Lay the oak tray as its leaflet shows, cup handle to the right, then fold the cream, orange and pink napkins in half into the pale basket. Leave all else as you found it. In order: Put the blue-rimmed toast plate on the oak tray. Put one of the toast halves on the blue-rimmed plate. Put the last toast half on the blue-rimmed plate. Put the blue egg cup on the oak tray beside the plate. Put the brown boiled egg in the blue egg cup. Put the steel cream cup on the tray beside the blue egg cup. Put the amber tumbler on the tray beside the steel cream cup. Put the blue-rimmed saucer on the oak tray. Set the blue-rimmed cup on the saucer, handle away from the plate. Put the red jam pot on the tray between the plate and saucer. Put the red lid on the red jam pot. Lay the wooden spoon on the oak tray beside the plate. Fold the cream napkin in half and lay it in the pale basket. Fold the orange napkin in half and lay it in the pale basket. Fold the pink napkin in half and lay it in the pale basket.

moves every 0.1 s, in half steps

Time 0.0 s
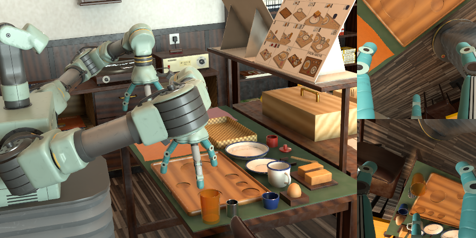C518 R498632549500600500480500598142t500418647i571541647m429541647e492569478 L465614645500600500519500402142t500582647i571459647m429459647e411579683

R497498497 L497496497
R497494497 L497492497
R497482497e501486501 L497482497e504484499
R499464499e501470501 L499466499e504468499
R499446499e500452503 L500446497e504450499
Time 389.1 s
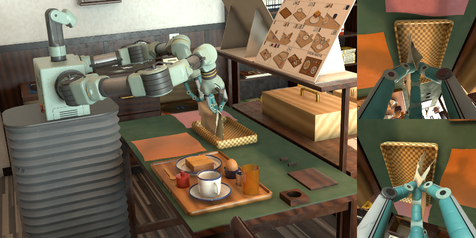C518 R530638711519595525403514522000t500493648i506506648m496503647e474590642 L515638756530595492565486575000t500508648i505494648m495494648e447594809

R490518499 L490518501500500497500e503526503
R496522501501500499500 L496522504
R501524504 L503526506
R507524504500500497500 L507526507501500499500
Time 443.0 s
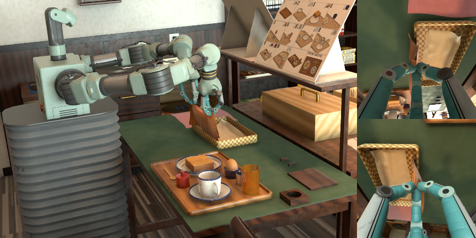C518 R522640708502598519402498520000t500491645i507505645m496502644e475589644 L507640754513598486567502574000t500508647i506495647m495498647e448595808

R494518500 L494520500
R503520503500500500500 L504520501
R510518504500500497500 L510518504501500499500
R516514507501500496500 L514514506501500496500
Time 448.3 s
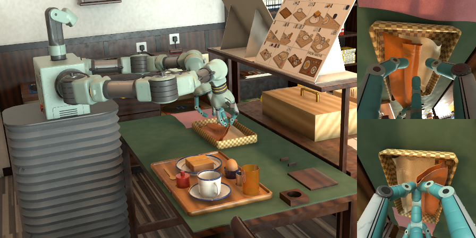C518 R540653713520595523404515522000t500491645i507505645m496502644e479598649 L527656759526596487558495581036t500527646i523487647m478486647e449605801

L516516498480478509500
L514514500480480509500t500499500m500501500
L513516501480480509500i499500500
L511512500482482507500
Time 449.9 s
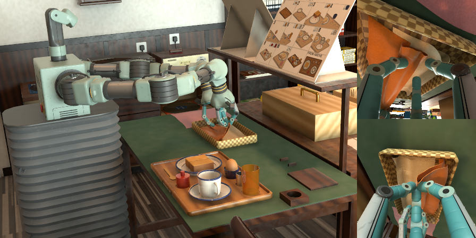C518 R540653713520595522404515522000t500491645i507505645m495503645e479598649 L533667758522593471536520591036t500526646i522487647m477487646e450609783

L489508500e499512510
L489504503e499512516
Le501508510
hold
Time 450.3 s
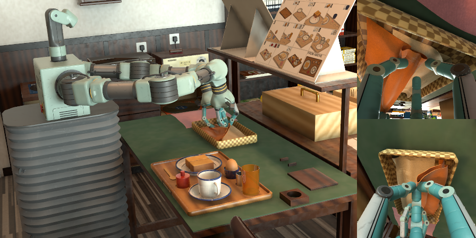C518 R540654713520595523404515522000t500491645i507505645m495503645e479598649 L533669758522593471536520591035t500526646i522487647m477487646e450610784

hold
Li501500500
hold
hold
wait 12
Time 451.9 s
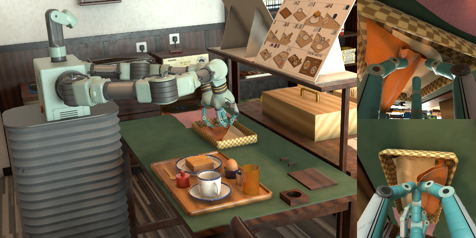C518 R540653713520595523404515522000t500491645i507505645m495503645e479599649 L533669758522593471536520591036t500526646i522487647m477487646e450610785

L492498503499494501500i500499500
L492502503497490503500e498496470
Le497498475
L489502503
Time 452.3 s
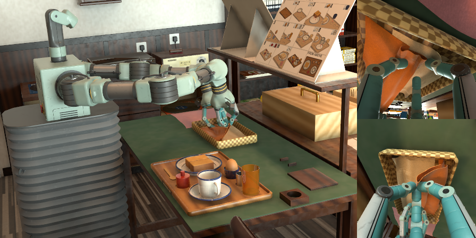C518 R540654713520595523404515522000t500491645i507505645m495503645e479599649 L533669758522593471532521592036t500526646i522487647m477487646e449610782

Le500504503
L489498503
hold
hold
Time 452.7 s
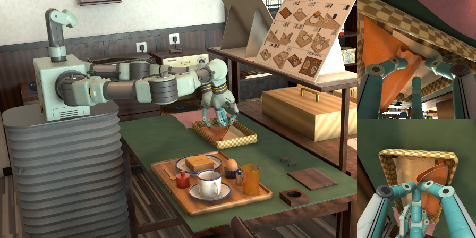C518 R540653713520595523404515522000t500491645i507505645m495503645e479599649 L533670758522593471532521592036t500526646i522487647m477487646e449610782

Lt500500501
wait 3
Lt500501500i500501500
hold
hold
Lt500495500i495503500m505503500e500510520
L486498500t500494500e502516538
L483498500t500495499i494503498m506503498
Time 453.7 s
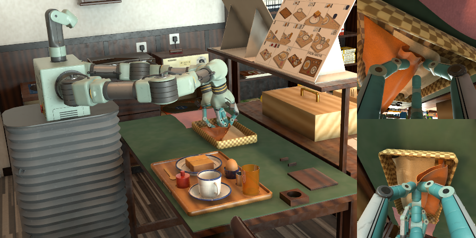C518 R540654713520595523404515522000t500491645i507505645m495503645e479599649 L533670758522593471532521592027t500521647i519489647m481489647e450610783

L480498500t500492497i490506496m510505496
L482498502t500493497i490506496m510505496
R496496501 L482498499t500494498
L484498499t500496499i495503498m505503498
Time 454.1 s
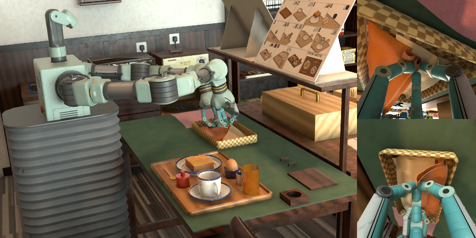C518 R539653713520595523404515522000t500491645i507505645m495503645e479599649 L531670757522593471532521592008t500514644i509495643m490494643e449613792

L486498497t500497500i497502499m503502499
Lt500497499i497502499m503502499
Lt500497499i497502499m503502499
Lt500496499i496502499m504502499
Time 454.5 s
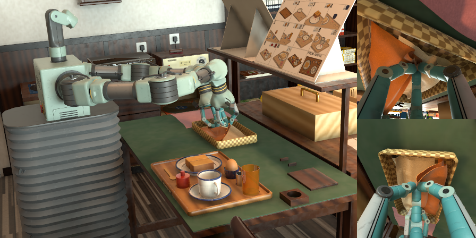C518 R539653713520595523404515522000t500491645i507505645m495503645e479599649 L530670757522593471532521592003t500512643i507496642m492496642e449614795

hold
Lt500496499i496502498m504502499
hold
Lt500497499i498502499m502501499
L493496501t500499500i500501500m500500501
L492496503t500500501i501500501m498499501
Lt500501501i502500502m497498502
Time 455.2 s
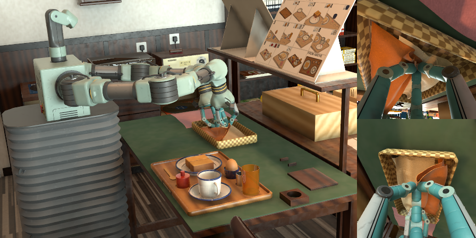C518 R539653713520595523404515522000t500491645i507505645m495503645e479599649 L530670757522593471532521592003t500511645i507495644m493496644e449614795

hold
Li502500501
Lm498499501
Lt500501501i501499501
Li501499501
Lt500498499i497501499m503502499
Lt500493497i491505495m508505496
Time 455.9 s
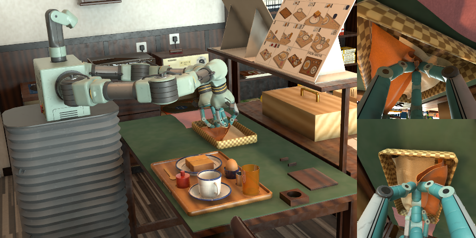C518 R539653713520595523404515522000t500491645i507505645m495503645e479599649 L530670757522593471532521592007t500512646i509494646m490494645e449614795

L494498503t500488494i486508491m514508492
hold
hold
L493498501
hold
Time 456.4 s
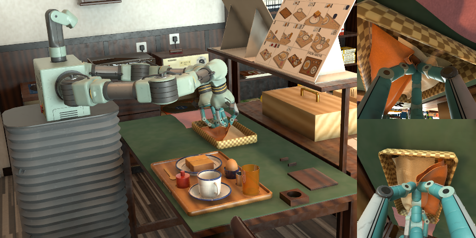C518 R539653713520595523404515522000t500491645i507505645m496503644e479599649 L530670758522593471532521592000t500510645i506494644m494497643e449614795

L492498503
hold
hold
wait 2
L494494500
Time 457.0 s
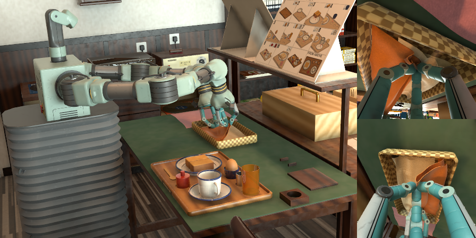C518 R539653713520595523404515522000t500491645i507505645m496503644e479599649 L530670758522593471532521592000t500510645i505494644m494497643e449614796

L494492500501502499500
L494490500503504497500
L493488501504508496500
L494486503506508497500
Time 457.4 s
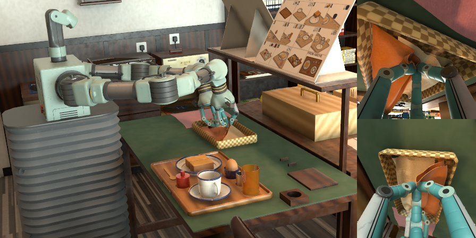C518 R539654713520595523404515522000t500491645i507505645m496503644e479599649 L530669758522593472534520592000t500510645i505494644m494497643e449614797

L493484501507510496500
L493482501507510496500
L492482500508512494500
L492478503508514494500
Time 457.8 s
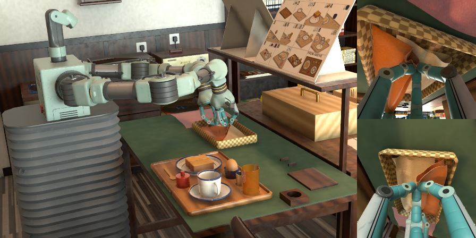C518 R539653713520595523404515522000t500491645i507505645m496503644e479599649 L530667758523594475540515590000t500510645i505494644m494497643e449612797

L490476501508516494500
L492474503511516494500
L490476501513516493500
L490476501513516493500
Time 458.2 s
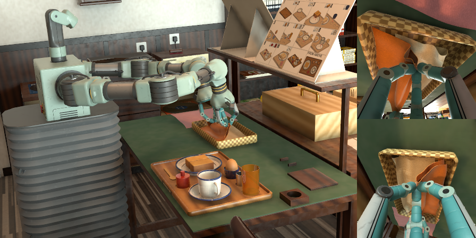C518 R539653713520595523404515522000t500491645i507505645m496503644e479599649 L529664758524595479549507587000t500510645i505494644m494497643e449610798

L489474503514516494500
L490472504514516494500
L489474503514516494500
L489476503513514493500
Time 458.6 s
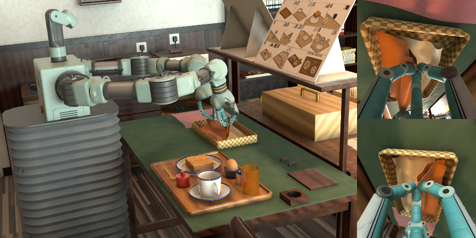C518 R539653713520595523404515522000t500491645i507505645m496503644e479599649 L528660758525595484556499583000t500510645i505494644m494497643e449607799

L490476501513514493500
L490478501511512494500
L490480501510512496500
L492482503508510497500
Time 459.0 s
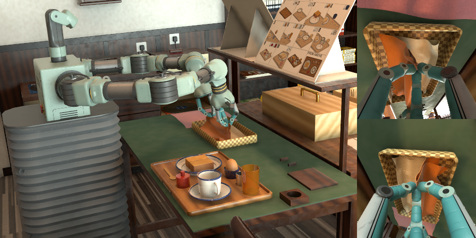C518 R539653713520595523404515522000t500491645i507505645m496503644e479599649 L527657759527595488562492578000t500510645i505494644m494497643e449604800

L492484503508508497500
L494486503508508497500
L493488501
hold
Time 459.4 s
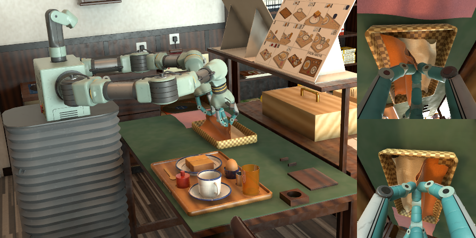C518 R539653713520595523404515522000t500491645i507505645m496503644e479599649 L527655759528596491565488575000t500510645i505494644m494497643e449602800

L494492500501502499500
hold
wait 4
L497498503
hold
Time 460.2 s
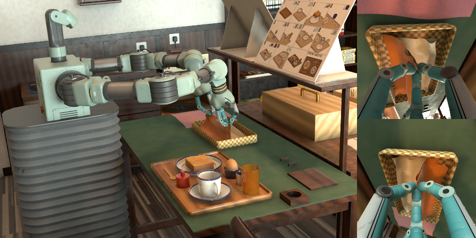C518 R539653713520595523404515522000t500491645i507505645m496503644e479599649 L527655759528595491565488575000t500510645i505494644m494497643e449602801

L499498501
hold
hold
hold
R501500501 L497500503
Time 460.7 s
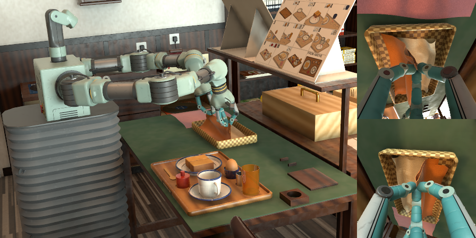C518 R539653713520595523404515522000t500491645i507505645m496503644e479599649 L527655759528596491565488575000t500510645i505494644m494497643e449602800

R506504503501500499500 L501504504501500499500
R511510506500500497500 L506508506501500496500
R513512507501500496500 L509512506503500494500
R516514507500500494500 L510514507
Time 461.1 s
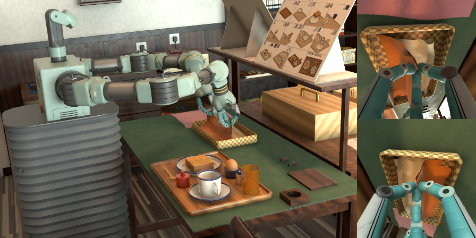C518 R541655714520595523404515522000t500491645i507505645m496503644e479600650 L528656759530595492565486575000t500510645i505494644m494497643e449603800

R517516508 L510514507503498494500
R518516507500500494500 L510514507503498494500
R518518507 L510516507503498494500
R518516507500502494500 L511516508503500494500
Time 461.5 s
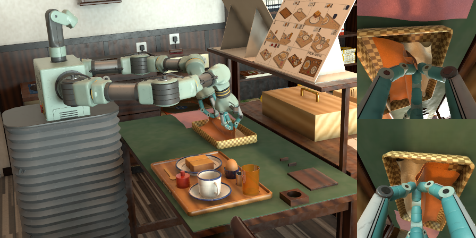C518 R545658715523595523404518522000t500491645i507505645m496503644e480602652 L531659760532594494564483575000t500510645i505494644m494497643e449605799

R517516508501502496500 L513516507503500494500
R517516508501502496500 L511516508503500494500
R518518510501500496500 L510516507503500494500
R520516508500500494500 L510516507503500494500
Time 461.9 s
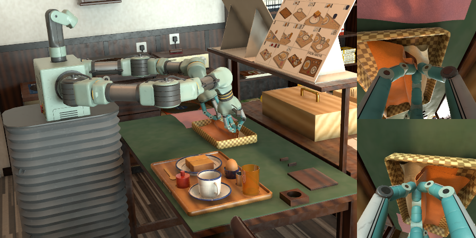C518 R548661716525594524405520523000t500491645i507505645m496503644e481604654 L533662761535594495563480575000t500510645i505494644m494497643e450607797

R520516508500500494500 L511514506503498494500
R518516507500500494500 L513514507503498494500
R516516507500500494500 L510512507504498496500
R516514507 L509512508504500496500
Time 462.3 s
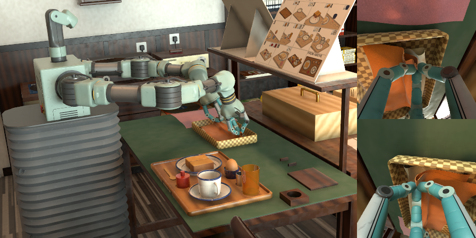C518 R551665717528593524405522523000t500491645i507505645m496503644e482606657 L536665762537593497562478575000t500510645i505494644m494497643e450609795

R513512507501500496500 L507510507503500494500
R511510506 L506510506
R510508504501502496500 L503508503501500496500
hold
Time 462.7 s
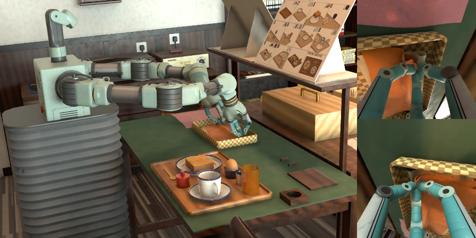C518 R554667718529593524406524523000t500491645i507505645m496503644e482608658 L538667763539592498562475575000t500510645i505494644m494497643e450610793

R501500501
hold
L494496503
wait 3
R497496503t500503499m503498498 L496494501
R496494504t500499500i500499499m498501500 L497494500t500496497i496505496m504502497
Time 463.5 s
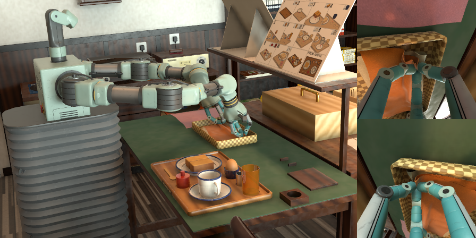C518 R555667718530592524406525524000t500491645i507505645m496503644e482608658 L538667763540592499562474574000t500510645i505494644m494497643e450610793

R497494506t500491501i508503501m490506502 L499492499t500506500i507499501m493496501
R497492506t500486501i513506501m484509502 L497492497t500513502i515494503m486491504
R499492507t500487501i512507502 L497492497t500514502i516493503m484490504
R499492507 L497492497m489493503
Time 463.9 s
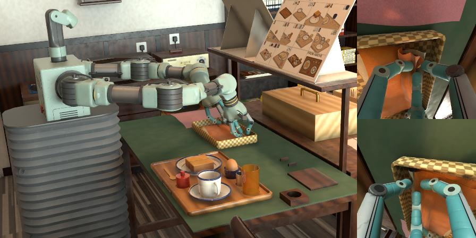C518 R555667719530592524406525524019t500481646i515508646m486508646e483608659 L539667763540592499562474574016t500517646i513492645m487493645e450610792

R499492507 L499494496i505497501
R497492506 L499492496t500501500
R497492506
R497492506 L497492500
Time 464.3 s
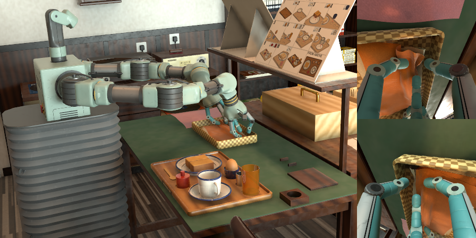C518 R555666720530592524406525524031t500476647i520512647m480512646e483607660 L539666762540592499562474574032t500524647i521488647m479488647e450609789

R496488504 L496488499
R494484503 L493482499
R492476500 L490476499
R490470499 L486470500
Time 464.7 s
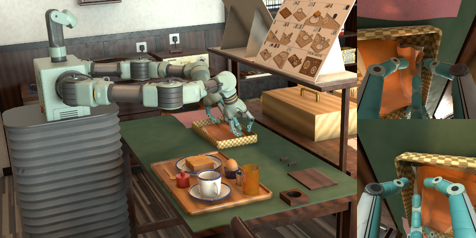C518 R555665720530592524406525524031t500476647i520512647m480512646e483606660 L540664761540592499562474574032t500524647i521488647m479488647e450608789

R486466497 L482466499
R483462497 L479462499
R479462496 L475462497
R475464495 L473464496
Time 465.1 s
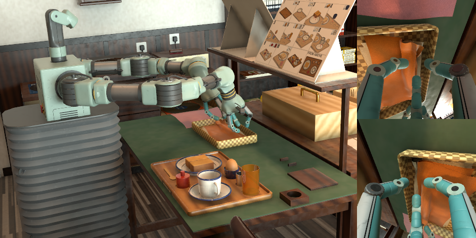C518 R553659720530592524406525524031t500476647i520512647m480512646e482604658 L537659761540592499562474574032t500524647i521488647m479488647e450605793

R473468493 L473468496
R475474495 L475474495
R482482496 L480484497
L487490499
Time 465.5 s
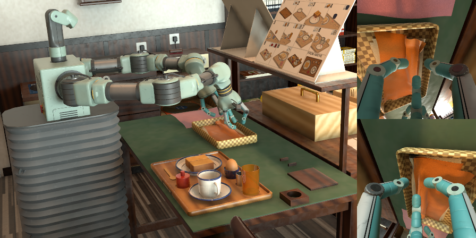C518 R549655719530592524406525524031t500476647i520512647m480512646e481602654 L534655760540592499562474574032t500524647i521488647m479488647e450602798

hold
hold
hold
R496502501t500505500i495497500m504498500
R496510501
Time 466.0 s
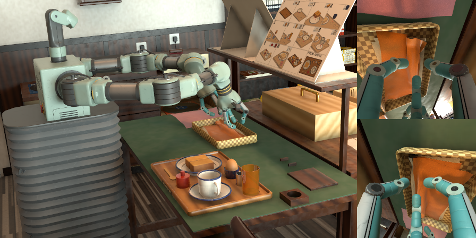C518 R549655718530592524406525524028t500478647i519511647m481511646e481601654 L534655760540592499562474574032t500524647i521488647m479488647e449602798

R494518500t500505500m504498500
R494522500t500505500i495497500m504498500
R493524499t500505500i495497500m504498500
R493526499t500505500i495497500m504498500
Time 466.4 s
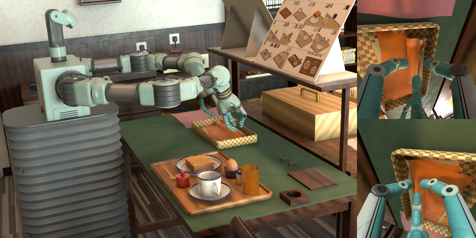C518 R548659718530592524406524524016t500485647i513508647m485509647e481603654 L534655760540592499562474574032t500524647i521488647m479488647e449602798

R493524499t500505500i495497499m504497500
R493524499t500505500i495497499m504497500
R492522500t500505500i495497500m504497500
R494520500t500505500m505498500
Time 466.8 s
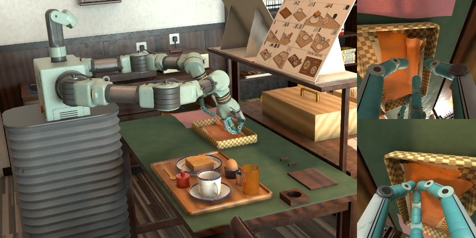C518 R548663718530592524406525524005t500490647i508505646m489506647e480606653 L534655760540592499562474574032t500524647i521488647m479488647e449602798

R496518501t500505500i496497500m505498500
R497516500t500505500i496498500m505498500
R496516501m505497500
R496514501t500505498i494496497m506496497
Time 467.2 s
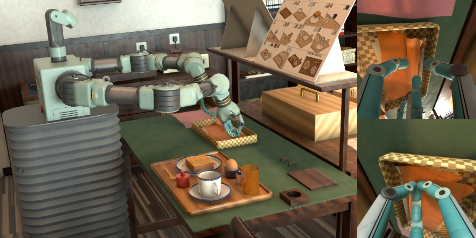C518 R547667718530592524406524524000t500493648i507505648m493505648e480607653 L534655760540592499562474574032t500524647i521488647m479488647e449602798

R496512501t500506497i493495496m506496496
R497510500t500505498i494496497m505497497
R497508500t500506497i493496496m506496496
R497506500i493495496m506496497
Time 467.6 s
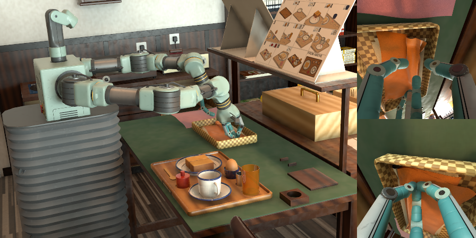C518 R547669718530592524406525524000t500493648i506504648m493504648e480609653 L534655760540592499562474574032t500524647i521488647m479488647e449602798

R497504500
R497502500
Ri492495496
R497500503t500510495i487492492m512493493
R497498503t500515492i481488487m518489488
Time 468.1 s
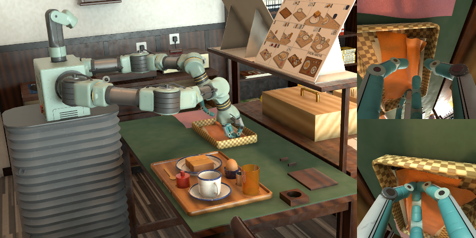C518 R547670718530592524406525524000t500494648i506504648m493504648e480609653 L534655760540592499562474574032t500524647i521488647m479488647e449602798

Rt500516491i480488486m519489487
Rt500515491i481488486
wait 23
R497498500
hold
R500498500
R501498501
R504498501
